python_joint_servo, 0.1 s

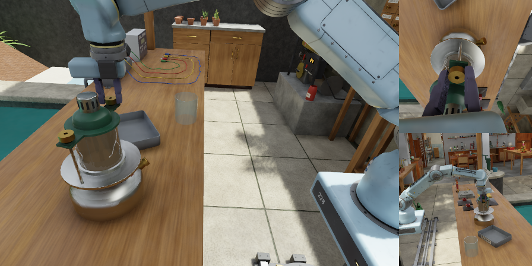R joints 23 50 26 59 -47 90 -128, 695 -131 235, 0 0 -100, -98 -20 0, 25. Torso joints 577. Base. Camera 504 343 460, -1 -84 -55, -100 -2 5
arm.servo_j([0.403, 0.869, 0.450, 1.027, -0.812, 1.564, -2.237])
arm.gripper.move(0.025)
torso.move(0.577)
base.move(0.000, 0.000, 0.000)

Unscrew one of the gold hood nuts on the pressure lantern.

arm.servo_j([0.402, 0.869, 0.449, 1.027, -0.811, 1.564, -2.233])
arm.gripper.move(0.035)
